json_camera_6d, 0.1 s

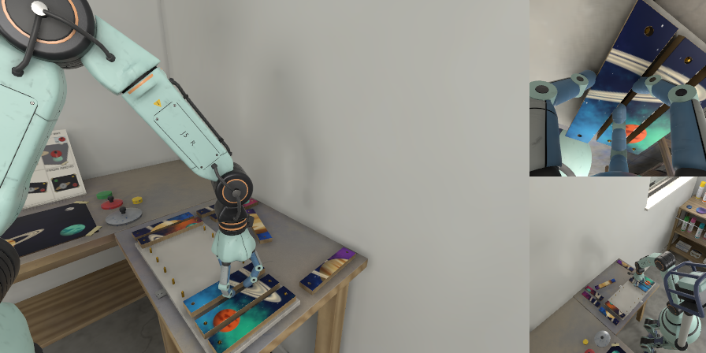R -68 247 605, -1 93 37, 66 28 -70, 43, tips 0 -36 147, 20 15 145, -22 15 145. Base. Camera 485, -1 -93 -37
{"arm": {"position": [-0.068, 0.247, 0.605], "rotation": [0.752, -0.239, 0.615, 0.660, 0.285, -0.696], "gripper": 0.043, "thumb": [0.000, -0.036, 0.147], "index": [0.020, 0.015, 0.145], "middle": [-0.022, 0.015, 0.145]}, "base": [0.000, 0.000, 0.000]}

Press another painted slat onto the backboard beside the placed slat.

{"arm": {"position": [-0.068, 0.253, 0.607], "rotation": [0.752, -0.238, 0.615, 0.660, 0.285, -0.695], "gripper": 0.028, "thumb": [0.000, -0.024, 0.143], "index": [0.015, 0.008, 0.142], "middle": [-0.018, 0.010, 0.143]}, "base": [0.000, 0.000, 0.000]}
